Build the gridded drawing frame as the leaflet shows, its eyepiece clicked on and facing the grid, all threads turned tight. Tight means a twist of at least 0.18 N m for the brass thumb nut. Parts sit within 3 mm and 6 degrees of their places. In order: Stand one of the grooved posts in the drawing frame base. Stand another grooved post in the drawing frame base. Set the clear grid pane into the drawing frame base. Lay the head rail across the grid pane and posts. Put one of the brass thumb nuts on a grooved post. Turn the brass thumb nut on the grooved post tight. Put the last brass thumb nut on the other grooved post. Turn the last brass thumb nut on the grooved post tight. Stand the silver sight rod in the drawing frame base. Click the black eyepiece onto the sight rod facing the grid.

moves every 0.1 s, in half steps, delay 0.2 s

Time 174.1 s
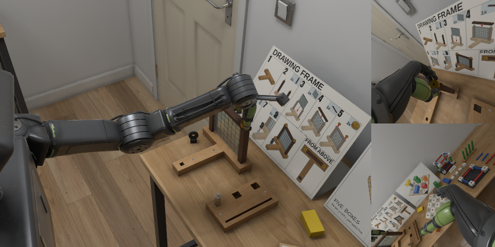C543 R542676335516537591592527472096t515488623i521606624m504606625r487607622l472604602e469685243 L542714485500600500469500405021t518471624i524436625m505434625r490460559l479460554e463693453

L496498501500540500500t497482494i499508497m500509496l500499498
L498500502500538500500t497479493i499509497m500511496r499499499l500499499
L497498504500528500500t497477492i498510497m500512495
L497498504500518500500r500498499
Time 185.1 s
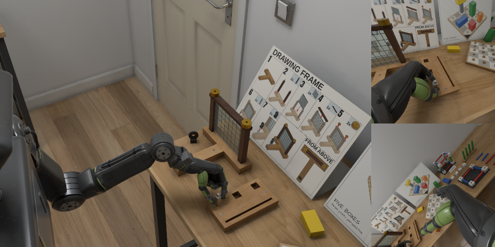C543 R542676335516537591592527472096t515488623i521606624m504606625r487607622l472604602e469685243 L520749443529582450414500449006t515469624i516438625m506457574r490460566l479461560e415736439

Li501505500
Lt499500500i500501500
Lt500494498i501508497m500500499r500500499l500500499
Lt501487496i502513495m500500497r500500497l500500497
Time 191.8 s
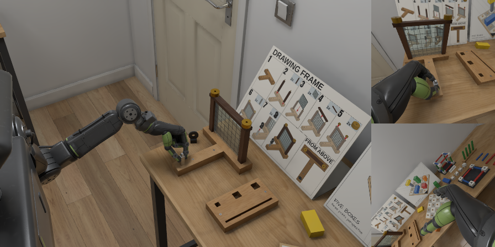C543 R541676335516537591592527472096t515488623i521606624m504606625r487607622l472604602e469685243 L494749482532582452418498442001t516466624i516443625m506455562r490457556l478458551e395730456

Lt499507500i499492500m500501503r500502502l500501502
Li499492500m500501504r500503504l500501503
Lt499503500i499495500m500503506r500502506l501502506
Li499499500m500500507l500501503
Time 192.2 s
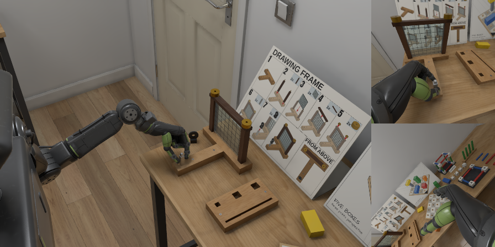C543 R542676335516537591592527472096t515488623i521606624m504606625r487607622l472604602e469685243 L494749482532582452418498442010t516471624i516436626m506456564r490458557l478459552e395730456

L495486507t499505500i499495500m500499505r500500503
L487470516t500505500m500500503r500500502l500500502
L482460521m500500502r500500502
L482462521m500500502r500500502
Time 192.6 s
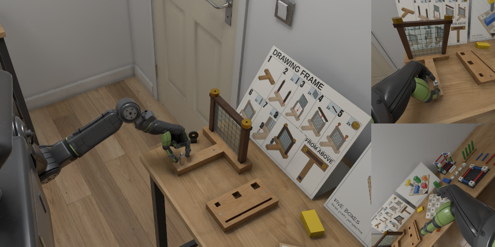C543 R542676335516537591592527472096t515488623i521606624m504606625r487607622l472604602e469685243 L493746484532582452418498442018t515476624i515430626m507457572r490460563l478460556e395729458

L488472514r500500502l500500502
L495486507m500500502
hold
Ll501501501
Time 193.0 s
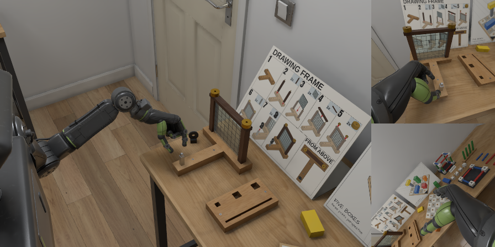C543 R541676336516537591592527472096t515488623i521606624m504606625r487607622l472604602e469685243 L491741487532582452418498442020t515478624i515428626m507457573r490460565l478460558e394727461

hold
hold
hold
L498500498
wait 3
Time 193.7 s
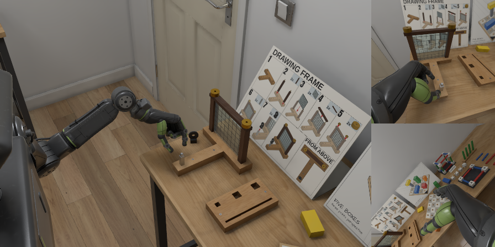C543 R541676335516537591592527472096t515488623i521606624m504606625r487607622l472604602e469685243 L491741487532582452418498442020t515478624i515428626m507457575r490460566l479461560e394727461

Lt500501501i500498501
Lt500509502i501489502m499498513
Lt500521501i503478501m498487534
Lt500528499i507473498m497460546
Lt500525497i506478496m500441534
Li506488497m502456514
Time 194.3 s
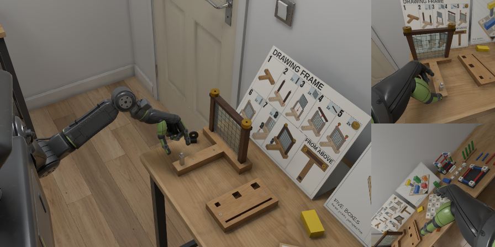C543 R542676335516537591592527472096t515488623i521606624m504606625r487607622l472604602e469685243 L491741487532582452418498442047t515492626i517411628m505451601r490460566l479461560e394727461

Li503495499m502474502
hold
Lt500499500i500502501m501500500
L499496504500494500500t500489501i500512501m500511499
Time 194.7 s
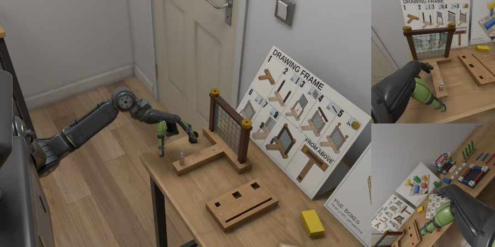C543 R542676335516537591592527472096t515488623i521606624m504606625r487607622l472604602e469685243 L491741487532582452418498442096t515512623i524394624m506396626r490460566l479461560e394727461

L500490512502488500500t500484501
L501486520502480498500t500486501i500512500m500512500
L502486529503472496500t500487500i500511500m500513500
L503486533503468496500t500487500i500512500m500512500
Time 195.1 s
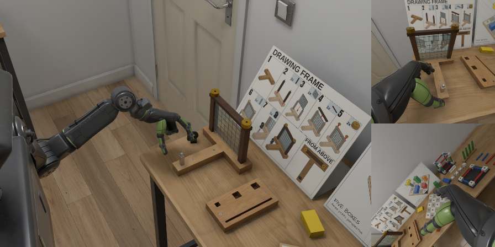C543 R542676335516537591592527472096t515488623i521606624m504606625r487607622l472604602e469685243 L491740489535582455422499437079t515499624i524406625m506405625r490460566l479461560e394727460

L505486535505466497500t500487500i500512500m500512500
L505484535505464497500t500489500i500512500m500512500
L505486535505464497500t500491500i500512500m500512500
L505486533505466497500t500491500i500507500m500507500
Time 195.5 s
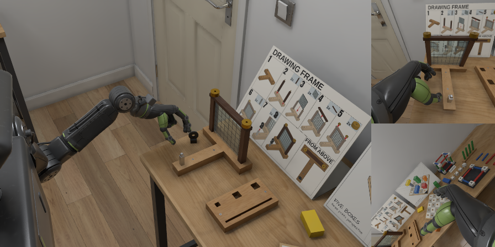C543 R541676335516537591592527472096t515488623i521606624m504606625r487607622l472604602e469685243 L493737498548582469442503419044t515482625i524423626m506423625r490460566l479461560e396729457

L505488531503466496500t500497500i500502500m500502500
L503492529503466496500t500497500i500504500m500503500
L504496527505464497500t500497499
L502504523505464497500t501490498i499507499m500506499r500500498l500500498
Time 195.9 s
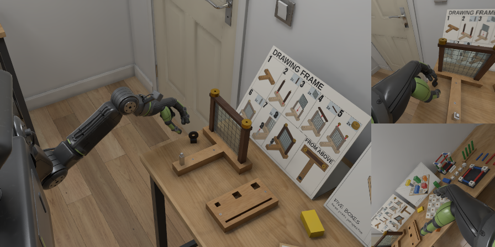C543 R542676335516537591592527472096t515488623i521606624m504606625r487607622l472604602e469685243 L494735505556581484465506407030t515475625i524430626m506430625r490460566l479461560e401732453

L501510516505466497500t500497499i500502499m500501499r499500500l500500499
L500520510505466497500t500502500i500499500m500499500r500500501l500500501
L499530506505464497500t499505501m500498501l500500501
L500538500505466497500t500503501
